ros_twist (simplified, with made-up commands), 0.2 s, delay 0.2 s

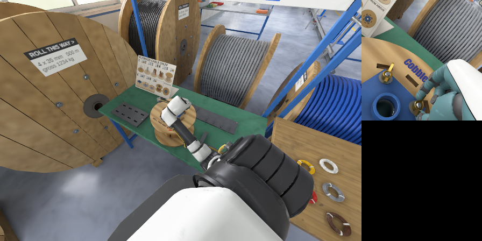R 455 -402 982, 16 -7 -99, 48 -87 14, 4, tips 6 33 123, 18 61 124, 6 43 72, -10 40 64, -21 39 58. Base. Head -41 51. Camera 50 -54 1546, 47 -41 -78, -66 -76 0

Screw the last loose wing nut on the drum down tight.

twist: {linear: {x: 0.000, y: 0.000, z: 0.000}, angular: {x: -0.02, y: 0.00, z: 0.08}}
gripper: {position: 0.000}
thumb: {thumb_x: -0.004, thumb_y: -0.028, thumb_z: 0.009}
index: {index_x: -0.003, index_y: 0.023, index_z: 0.009}
middle: {middle_x: 0.000, middle_y: 0.000, middle_z: 0.000}
ring: {ring_x: 0.000, ring_y: 0.000, ring_z: 0.000}
little: {little_x: -0.002, little_y: 0.000, little_z: -0.006}
cmd_vel: {linear: {x: 0.000, y: 0.000}, angular: {z: 0.00}}
head: {pan: 0.00, tilt: 0.00}
